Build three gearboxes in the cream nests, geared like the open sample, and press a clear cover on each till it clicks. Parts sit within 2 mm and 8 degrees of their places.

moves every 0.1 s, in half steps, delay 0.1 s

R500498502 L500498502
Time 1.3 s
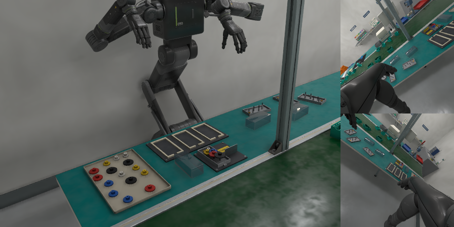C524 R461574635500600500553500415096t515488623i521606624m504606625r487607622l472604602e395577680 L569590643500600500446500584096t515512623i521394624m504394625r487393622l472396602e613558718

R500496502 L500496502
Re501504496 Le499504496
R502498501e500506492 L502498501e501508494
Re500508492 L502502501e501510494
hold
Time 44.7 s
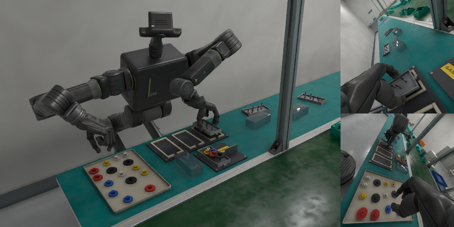C524 R438623475500600499598500520009t515530624i515564626m506544574r490540566l478539559e375603526 L530644544502600501417503444053t515487624i524419626m507419625r490458556l478459551e555569583

hold
L500500502
hold
L500500502
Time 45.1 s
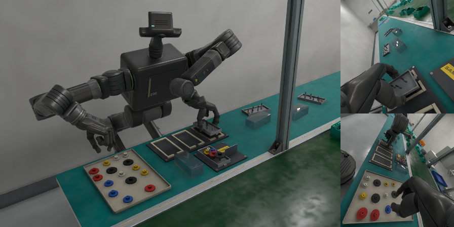C524 R438623475500600499598500520009t515530624i515564626m506544574r490540566l478539559e375603526 L530644544502600501417503444053t515487624i524419626m507419625r490458556l478459551e555569583

hold
hold
L499504502500500498500
L499508502
L498512500500500498500e488504493
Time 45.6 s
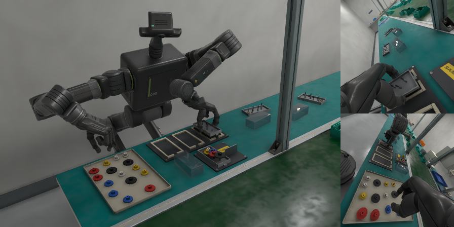C524 R438623475500600499598500520009t515530624i515564626m506544574r490540566l478539559e375603526 L530645544503600501417503444053t515487624i524419626m507419625r490458556l478459551e555569583

L500512500e486498495
L500510502e488500495
L501506504t500483498i500509499m499508499r500499500e495504495
Lt500494500i500503500m500503500e495504495
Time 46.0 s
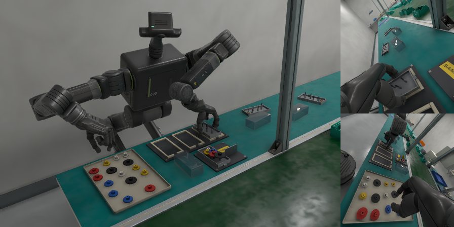C524 R438623475500600499598500520009t515530624i515564626m506544574r490540566l478539559e375603526 L530647543504600501417504444053t515487624i524419626m507419625r490458556l478459551e553569582

Lt500501500i500499500m500499500r500501500
Lt500501500i500498500r500501500
Lt500502500i500498500m500498500
Lt500503500i500498500m500498500
Lt500507500i500496500m500495500r500500501l500501501
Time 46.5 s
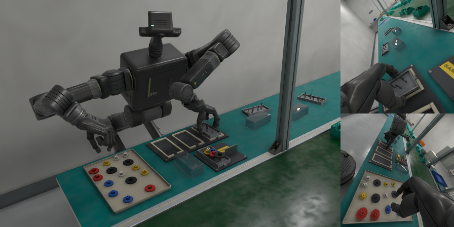C524 R438623475500600499598500520009t515530624i515564626m506544574r490540566l478539559e375603526 L530647543504600501417503444056t515488624i524417626m507417625r490458556l478459551e553569582

Lm500495500r500501502l500501504
Lt501508500i500498500r500501506l500501503
Lt501508500m499500500r500501504l501502504
L499502502t501508500m500501500r500500503l501502503
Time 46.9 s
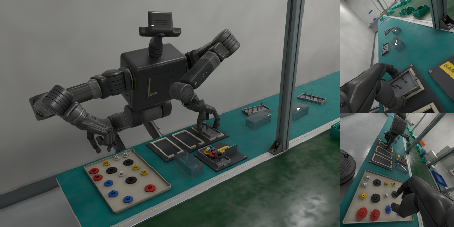C524 R438623475500600499598500520009t515530624i515564626m506544574r490540566l478539559e375603526 L530647544504600500417503444061t515489624i524413626m507412625r490459559l478460554e553569582

L499486502t501508500r500500502l501501503e506508499
L501464504500500502500t500505500r500500502e516502506
L512440507499500504500t500499500r500500502l500500502e520478522
L527432516497500505500t500497500i500499500r500500502e512448538
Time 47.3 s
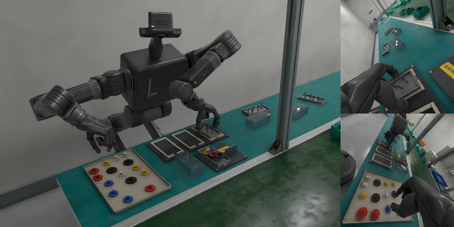C524 R438623475500600500598500520009t515530624i515564626m506544574r490540566l478539559e375603526 L530645543503600501417503444069t515497624i524413626m507413625r490460563l479461558e555569583

L553450530499498502500r500500502e515436552
L578474541500496502500r500500502l500499501e537454557
L594488549500496500500e558476560
L600498554500496500500e566492560
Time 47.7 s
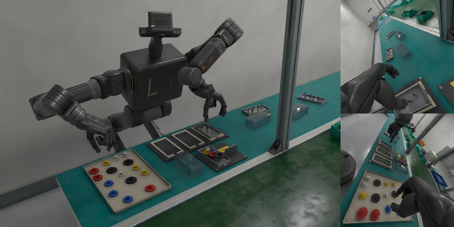C524 R438623475501600499598500520009t515530624i515564626m506544574r490540566l478539559e375603526 L539634549501600500418500443067t516495624i524413626m507413625r490460565l478461559e560558594

L599498552500496500500
L599496552500494500500
L595498553
L597498550502496500500
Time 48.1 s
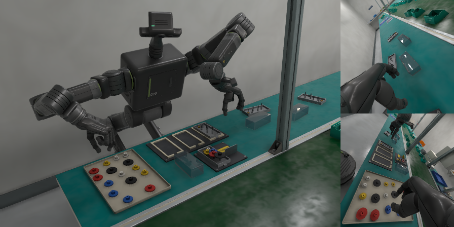C524 R438623475500600499598500520009t515530624i515564626m506544574r490540566l478539559e375603526 L560634560500600499420500440067t516494624i524413626m507413625r490460566l478461560e574557608

L599498552500494498500
L597500552500494498500
L597498552
L597498552502496500500
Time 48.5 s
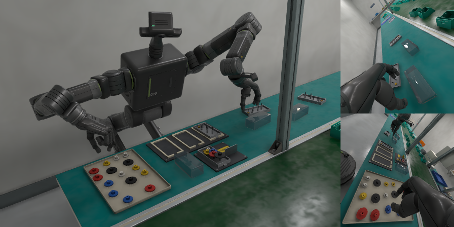C524 R438623475500600499598500520009t515530624i515564626m506544574r490540566l478539559e375603526 L580634570500600499422500438067t516494624i524413626m507413625r490460566l478461560e585560624

L597498552500494500500
L597498550e536538569
L597498550500496498500e537552567
L599500552501496498500
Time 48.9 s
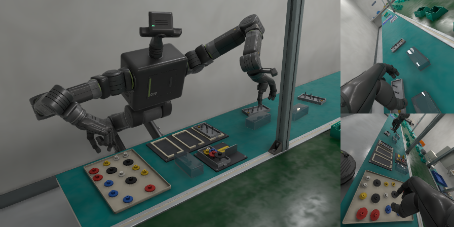C524 R438623475500600499598500520009t515530624i515564626m506544574r490540566l478539559e375603526 L601634581500600500424499436067t516494624i524413626m507413625r490460566l478461560e593566640

L599498552500494498500e523544558
L597498552e519546553
L597498552500496498500
L597500552501496498500e511540543
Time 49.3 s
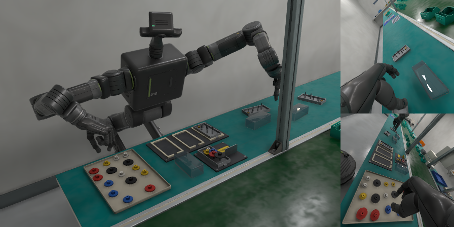C524 R438623475500600499598500520009t515530624i515564626m506544574r490540566l478539559e375603526 L621634592500600500426500433067t516494624i524413626m507413625r490460566l478461560e598576653

L595498551500496498500
L597498550500494500500
L597496550e505526519
L594500549500496498500
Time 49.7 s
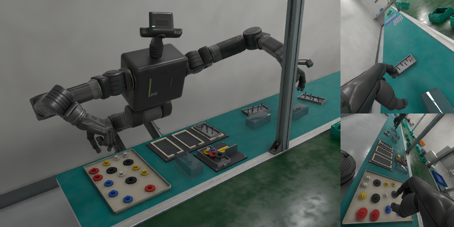C524 R438623475500600499598500520009t515530624i515564626m506544574r490540566l478539559e375603526 L642634603500600500428500431067t516494624i524413626m507413625r490460566l478461560e600583661

L587504544
L573508538500498498500
L551510524
L531510515
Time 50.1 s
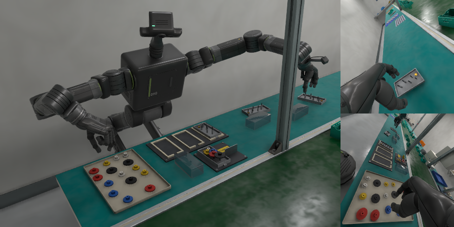C524 R438623475500600499598500520009t515530624i515564626m506544574r490540566l478539559e375603526 L660635613499600500430500429067t516494624i524413626m507413625r490460566l478461560e601587663

L514504507
hold
hold
L498500499
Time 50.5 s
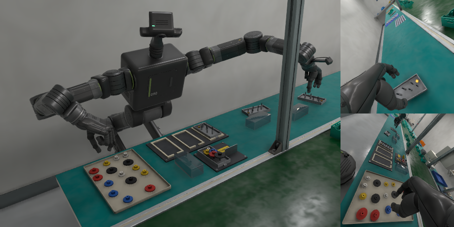C524 R438623475500600499598500520009t515530624i515564626m506544574r490540566l478539559e375603526 L664637615500600500430500429067t516494624i524413626m507413625r490460566l478461560e601588663

hold
hold
hold
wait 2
L496496501
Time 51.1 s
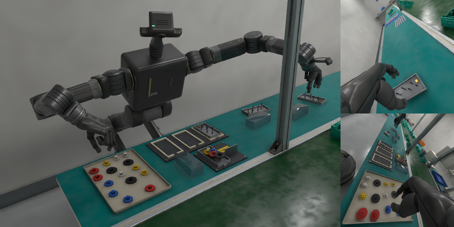C524 R438623475500600499598500520009t515530624i515564626m506544574r490540566l478539559e375603526 L664637615500600500430500429067t516494624i524413626m507413625r490460566l478461560e601588663

hold
hold
hold
L500512500
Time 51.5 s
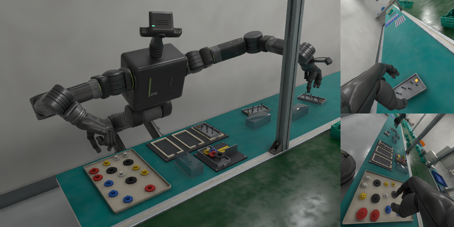C524 R438623475500600499598500520009t515530624i515564626m506544574r490540566l478539559e375603526 L664637615500600500430500429067t516494624i524413626m507413625r490460566l478461560e601588663

L500526500
L500542500
L500546500
L500540502
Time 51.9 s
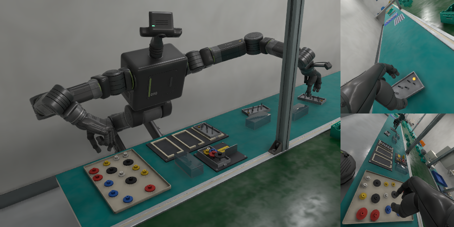C524 R438623475500600499598500520009t515530624i515564626m506544574r490540566l478539559e375603526 L664644614500600500430500429067t516494624i524413626m507413625r490460566l478461560e601590663

L500524502
hold
hold
hold
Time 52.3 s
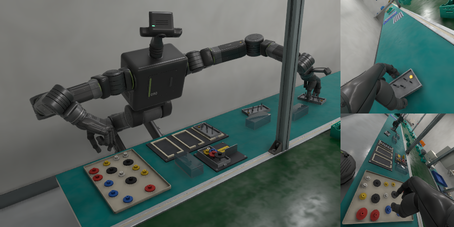C524 R438623475500600499598500520009t515530624i515564626m506544574r490540566l478539559e375603526 L664649614500600500430500429067t516494624i524413626m507413625r490460566l478461560e602592662

L498498500t499493500i500505500m500506500
Lt499488500i500511500m500511500
Lt500487500i500511500m500512500
Lt500499500i499500500m499500500
Lt501490499i499500499m500502499r500500498l501500499
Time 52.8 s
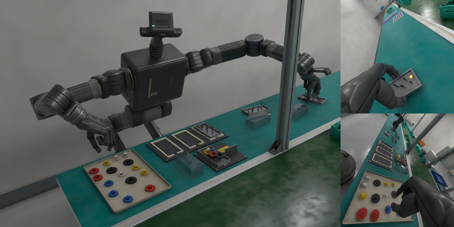C524 R438623475500600499598500520009t515530624i515564626m506544574r490540566l478539559e375603526 L664649614500600500430500429054t515489624i524420626m507420626r490460566l478461560e602592662

Lt501481498i499504499m500506498r500500497l501500497
Lt501478497i499509499m500510498
Lr500500497
L499492502t501479496i499513499m499513497r500500497l501500498
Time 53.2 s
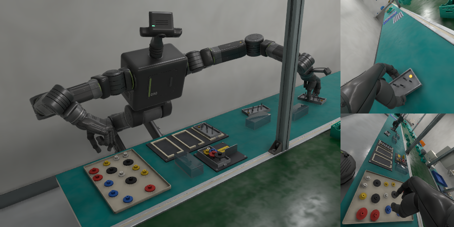C524 R438623475500600499598500520009t515530624i515564626m506544574r490540566l478539559e375603526 L664649614500600500430500429053t515486624i524418625m507418625r490460564l479461557e602592662

L499480502l501500498
L499458502t501478496i500512499r500500497l500500498
L499430502i500511499m500512498l500500498
L500420500
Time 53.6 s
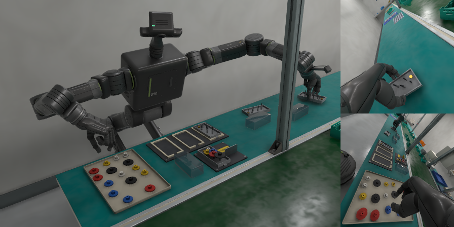C524 R438623475500600499598500520009t515530624i515564626m506544574r490540566l478539559e375603526 L664645614500600500430500429052t515487624i523419625m506419625r490460561l479460555e602591663

L500430500r500499497l500499498
L498454500
L499478502
L499494502r499499499l500499498
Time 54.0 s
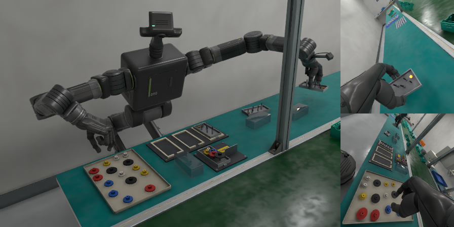C524 R438623475500600499598500520009t515530624i515564626m506544574r490540566l478539559e375603526 L664631614500600500429500429052t515487624i524419625m506419625r490459558l479460553e601588662

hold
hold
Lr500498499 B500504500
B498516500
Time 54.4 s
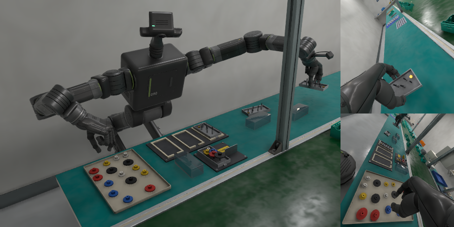C524 R438623475500600499598500520009t515530624i515564626m506544574r490540566l478539559e375603526 L664631614500600500430500429052t515487624i524419625m506419625r490458557l478459551e601588662

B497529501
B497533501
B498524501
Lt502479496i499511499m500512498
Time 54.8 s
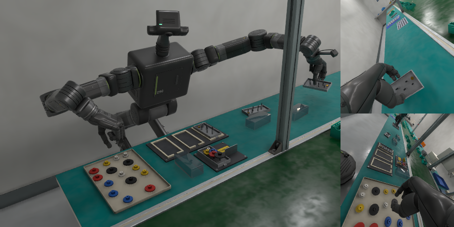C524 R448622482500600499598500520009t515530624i515564626m506544574r490540566l478539559e382603532 L673631622500600499430500429031t515473622i524426625m506427624r490457556l478459551e608588668

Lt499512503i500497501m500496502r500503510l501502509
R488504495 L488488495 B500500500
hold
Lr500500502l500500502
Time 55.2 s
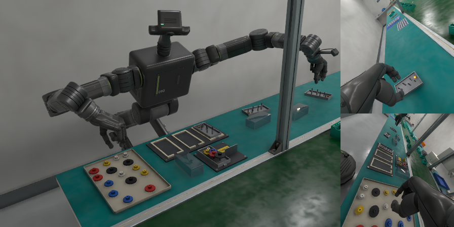C524 R447624482501600500598499520009t515530624i515564626m506544574r490540566l478539559e385603533 L673630622501600500429501429036t515477624i523426625m506427625r490460565l479461558e610587670

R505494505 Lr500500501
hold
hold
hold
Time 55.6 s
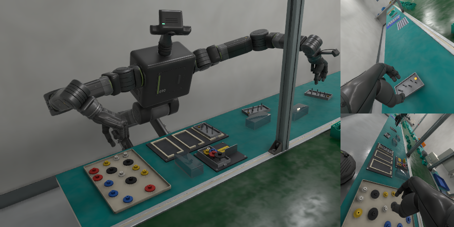C524 R449623483500600499598500520009t515530624i515564626m506544574r490540566l478539559e385603534 L674631623500600500430500429040t515481624i523426625m506426625r490460566l479461559e611588671

hold
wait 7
L500500502
L506512509500498500500t500506500i500494500m500494500
L512522516500496500500t500502500i500498500m500498500
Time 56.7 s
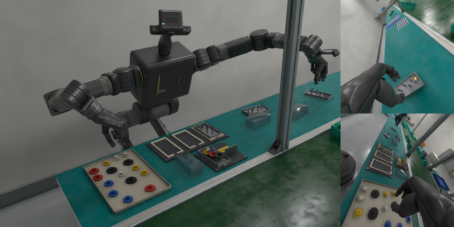C524 R448623483500600499598500520009t515530624i515564626m506544574r490540566l478539559e385603534 L674631623500600500430500429040t515481624i523426625m506425625r490460566l479461559e611588671

L514526517500496500500t500507500i500493500m500493500
L511522512t500510500i500491500m500491500
L506514507
L501504504
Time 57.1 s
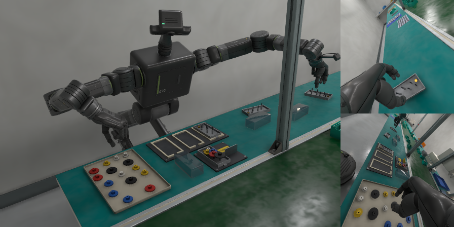C524 R448623483500600499598500520009t515530624i515564626m506544574r490540566l478539559e385603534 L677637626500600500431500427058t514490625i523416626m506416625r490460566l479461559e611590671

hold
hold
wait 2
L499512502
L499528504500498500500
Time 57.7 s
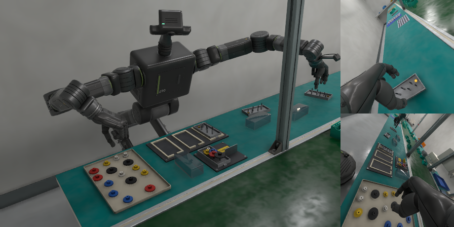C524 R448623483500600499598500520009t515530624i515564626m506544574r490540566l478539559e385603534 L677637626500600500431500427066t514494625i523413625m506413625r490460566l479461559e611590671

L499546504
L499552502
L499542502
L499524502t501497500i500502500m500503500
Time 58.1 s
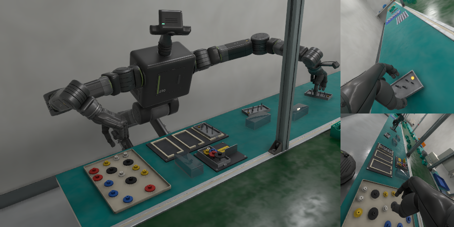C524 R448623483500600499598500520009t515530624i515564626m506544574r490540566l478539559e385603534 L677647626500600500432500427066t514494625i523413625m506413625r490460566l479461559e612593671

L498510500t501492500i500508500m500508500
L498502500t500488500i500512500m500512500
Lt500499500i500502500m500503500
Lt500495500i500499500r500500499
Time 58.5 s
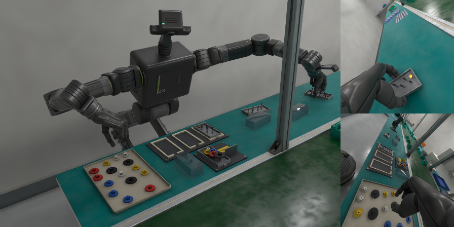C524 R448623483500600499598500520009t515530624i515564626m506544574r490540566l478539559e385603534 L677650626500600500432500427054t515489625i524420626m506420626r490460566l479461559e612594671

Lt501485498i500502499m500503498r500500497l500500498
Lt502478497i499508499m500508498l501500497
Lt501481497i499510499m500510498r500500497
L499494502t501479497i499514499m500514498r500500497l501499497
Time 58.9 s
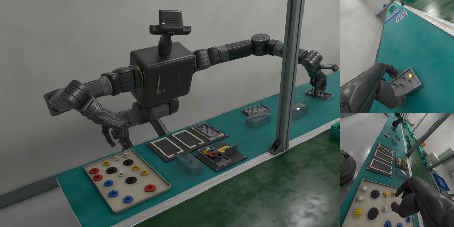C524 R448623483500600499598500520009t515530624i515564626m506544574r490540566l478539559e385603534 L677650626500600500432500427053t516486624i524418625m506418625r490460563l479461557e612594671

L499484502r500500497
L498470500r500500497l500500498e500486498
L491446496500506500500t501478496r500500497l500500498e494478501
L476428487500514500500
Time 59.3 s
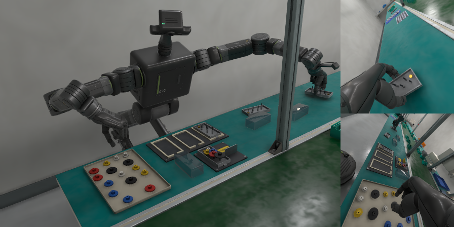C524 R448623483500600499598500520009t515530624i515564626m506544574r490540566l478539559e385603534 L677646626500600500432500427052t515487625i524420626m506420626r490460560l479460554e612593672

L449440476500530500500t501477496i499511498r500499497l500499498
L423464461500546500500
L410484452500554500500
L405494449500554502500i499511499m499511497r500499499l500499499
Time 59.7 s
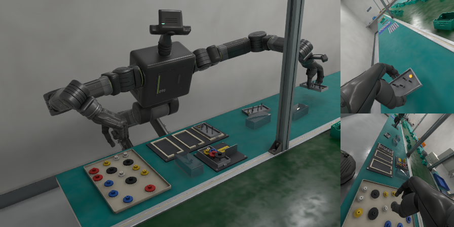C524 R448623483500600499598500520009t515530624i515564626m506544574r490540566l478539559e385603534 L665635620500600500416500446052t515488624i524420625m506420626r490459557l479459552e610591677

L401498448500556502500e493504522
L399498449500558502500
L399498449498558500500r499499499
L401498448499556502500
